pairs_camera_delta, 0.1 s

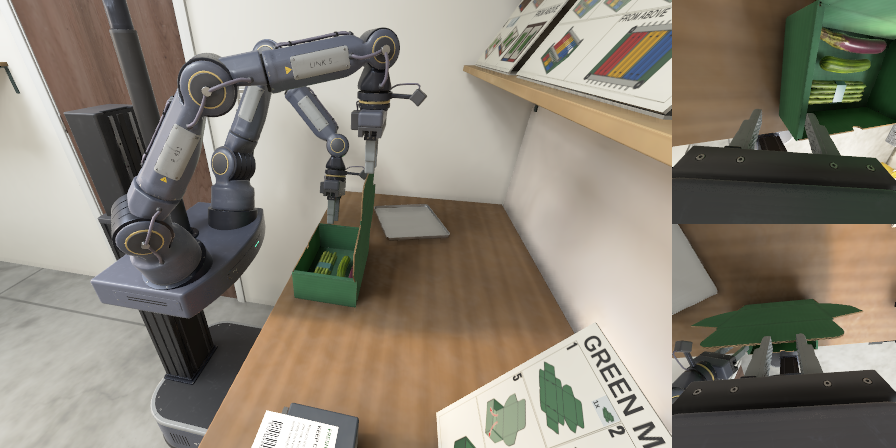R 78 -132 683, 0 87 50, -22 48 -85, 30. L -10 -18 972, -7 98 18, -21 16 -96, 55. Base. Camera 1381, 0 -87 -50

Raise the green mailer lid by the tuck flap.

R: position x=-9 y=+8 z=+7 | L: position x=+0 y=+8 z=+4
